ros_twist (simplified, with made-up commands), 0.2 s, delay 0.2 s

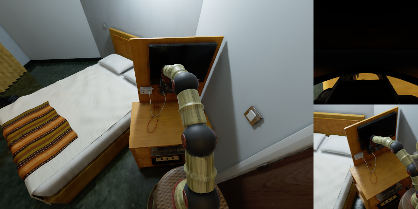R 821 -142 967, 18 -3 -98, -17 -99 0, 30. Base. Camera 58 167 1741, 63 -19 -75, -29 -96 0

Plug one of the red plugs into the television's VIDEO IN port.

twist: {linear: {x: -0.134, y: 0.029, z: 0.055}, angular: {x: 0.03, y: 0.00, z: -0.02}}
gripper: {position: 0.030}
cmd_vel: {linear: {x: 0.000, y: 0.000}, angular: {z: 0.00}}
